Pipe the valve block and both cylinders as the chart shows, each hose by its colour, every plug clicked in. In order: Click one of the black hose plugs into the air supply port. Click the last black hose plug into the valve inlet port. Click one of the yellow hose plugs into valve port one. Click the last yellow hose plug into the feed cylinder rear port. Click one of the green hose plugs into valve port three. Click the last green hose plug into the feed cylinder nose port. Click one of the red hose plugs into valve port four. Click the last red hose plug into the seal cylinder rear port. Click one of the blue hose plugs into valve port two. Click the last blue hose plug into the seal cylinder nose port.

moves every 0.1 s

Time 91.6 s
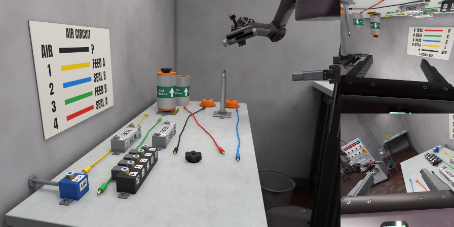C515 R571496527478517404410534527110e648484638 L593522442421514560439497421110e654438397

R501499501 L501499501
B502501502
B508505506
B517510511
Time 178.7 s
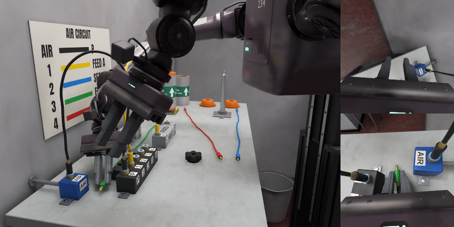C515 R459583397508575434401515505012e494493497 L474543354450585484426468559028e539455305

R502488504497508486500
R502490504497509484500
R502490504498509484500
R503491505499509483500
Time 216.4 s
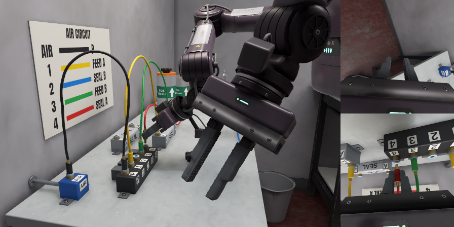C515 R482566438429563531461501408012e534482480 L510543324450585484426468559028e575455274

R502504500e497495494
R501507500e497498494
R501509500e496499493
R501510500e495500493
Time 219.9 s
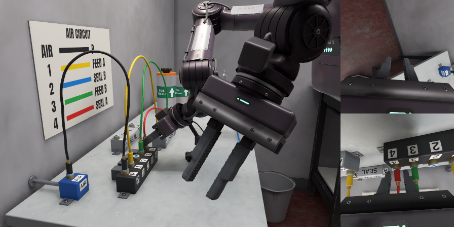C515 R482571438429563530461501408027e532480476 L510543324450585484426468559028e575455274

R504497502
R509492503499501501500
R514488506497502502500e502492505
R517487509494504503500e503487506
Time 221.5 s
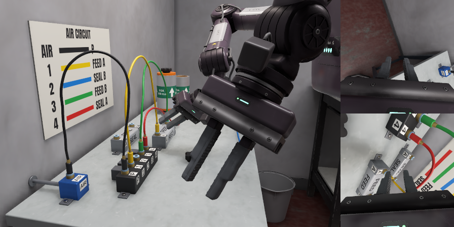C515 R495563457424559528436437456027e552479503 L510543324450585484426468559028e575455274

R506497516487512505500
R506498517487513504500
R506498518487513504500e528506518
R506498518487513504503e532509518
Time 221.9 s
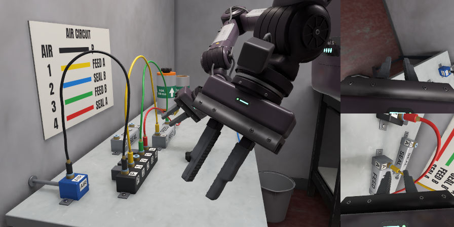C515 R498562465426560531434427483027e563480511 L510543324450585484426468559028e575455274

R507498519488514503500e527510515
R507499520488514502500e522507509
R507500521488514503500e521503508
R506499521488514503500
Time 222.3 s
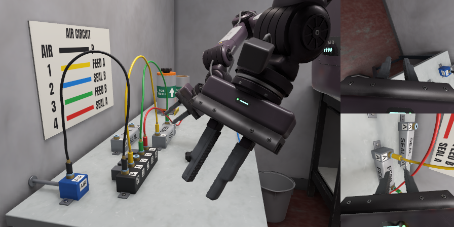C515 R500562474430563535436424511030e575483517 L510543324450585484426468559028e575455274

R506498522488515502500
R507499522488515501500
R507500523489515501500
R507500524490516501500
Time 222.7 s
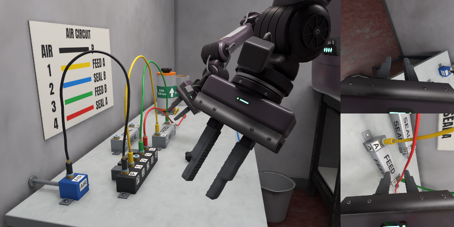C515 R503562484438568538444427539030e583484519 L510543324450585484426468559028e575455274

R507500524490516501500
R506500524490516501500
R506501524490516501500
R506500525490517501500
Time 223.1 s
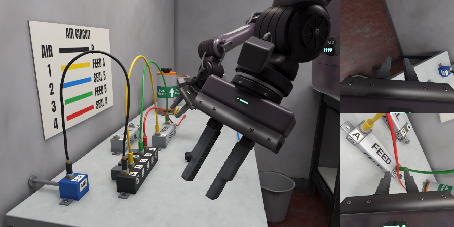C515 R505563495447574541457434562030e589484520 L510543324450585484426468559028e575455274

R507500525491517500500
R507501525492517500500
R506501525492517500500
R506501526492517500500
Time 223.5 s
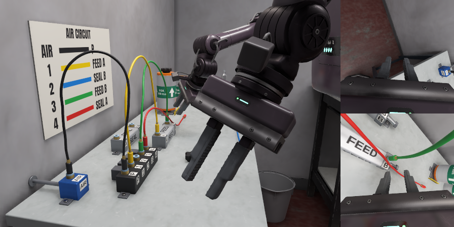C515 R507563506458580543476444579030e592484521 L510543324450585484426468559028e575455274

R507501525493517500500
R507502525493517500500
R506502525493518500500
R506502525494518500500
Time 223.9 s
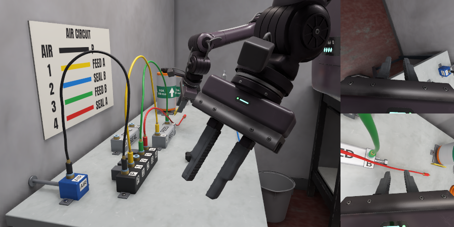C515 R509564517470584544499453588030e593484521 L510543324450585484426468559028e575455274

R506502525495518500500
R506502524495518501500
R506502524495518501500
R506502524496518501500
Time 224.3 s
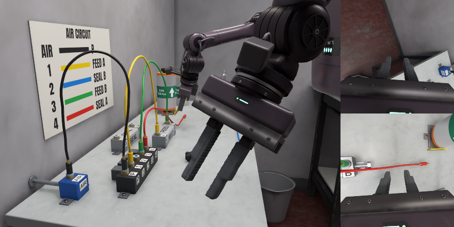C515 R512566529481588544524461589030e592484521 L510543324450585484426468559028e575455274

R506503523497518501500
R506503522497519501500
R505503521497519502500
R505503520498519503500
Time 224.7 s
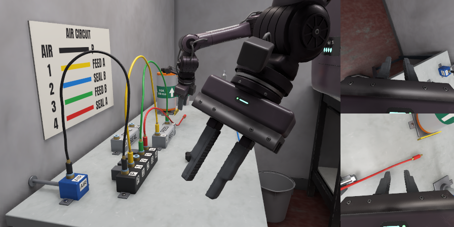C515 R514568539492590543549466580030e589484520 L510543324450585484426468559028e575455274

R506503520499519503500
R505503520499518503500
R504503518499518504500
R505503517500518504500
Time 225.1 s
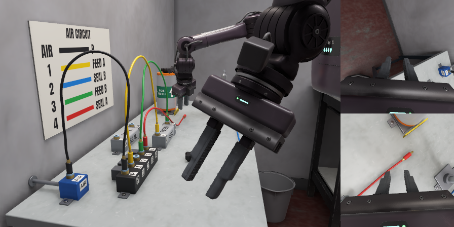C515 R515570547500590543571470563030e586484520 L510543324450585484426468559028e575455274

R504503516501518505500
R504503515502518506500e489497498
R504504514502518506500
R503504513502518507500
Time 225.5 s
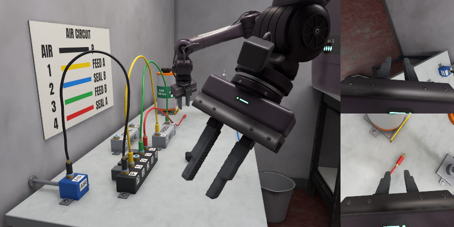C515 R516572554504590544588476540030e583483519 L510543324450585484426468559028e575455274

R504504512503517507500
R503503510504516508500
R503504509504516509500
R503504508504516509500
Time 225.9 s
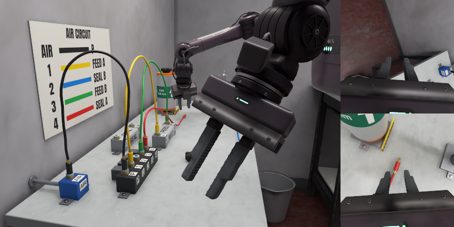C515 R517574559505588548598486516030e582483519 L510543324450585484426468559028e575455274

R503504507504515509500
R502505507505514509500
R502505505504511508500
R502504503503507506500
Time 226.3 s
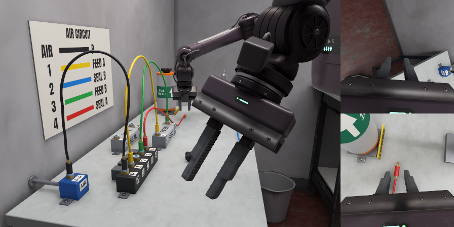C515 R518577562503585552600498496030e582484519 L510543324450585484426468559028e575455274

R502501502502504503500
hold
hold
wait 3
R500498498
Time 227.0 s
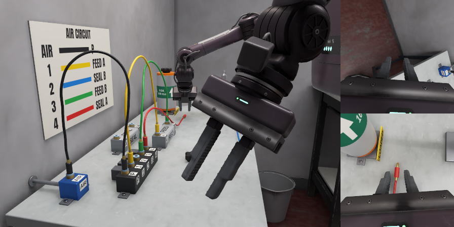C515 R518577563503585553600500494030e582484519 L510543324450585484426468559028e575455274

hold
R501499498
hold
hold
R501502501
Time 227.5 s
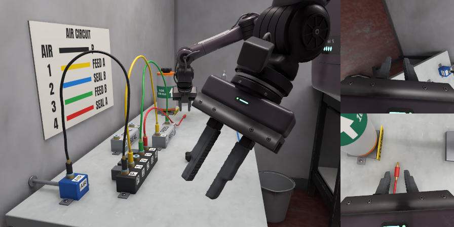C515 R518577562503585553600500494030e582484519 L510543324450585484426468559028e575455274

R501506502
R501511503
R500513503
R501513504
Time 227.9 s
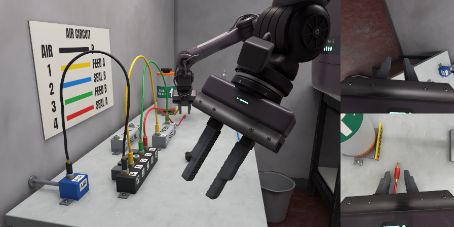C515 R518582564504585553600500494030e579485518 L510543324450585484426468559028e575455274

R501511503
R502509502
R501506501
hold
